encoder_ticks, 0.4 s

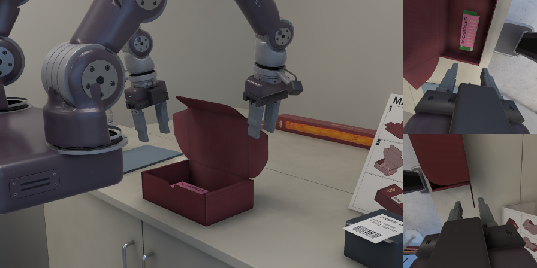R joints 2 37 4 97 20 40 -107, 513 -155 209, 8 21 -97, 100 1 9, 40. L joints -15 14 26 115 3 15 -77, 396 97 175, 15 -5 -99, -99 -3 -15, 55. Torso joints 878. Base. Camera -327 -924 486, 63 73 -25, 76 -65 -1
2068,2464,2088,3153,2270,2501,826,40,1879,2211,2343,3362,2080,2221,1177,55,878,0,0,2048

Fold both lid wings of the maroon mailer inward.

2068,2467,2088,3151,2269,2501,827,40,2070,2235,2274,3250,2221,2449,877,40,878,0,0,2048
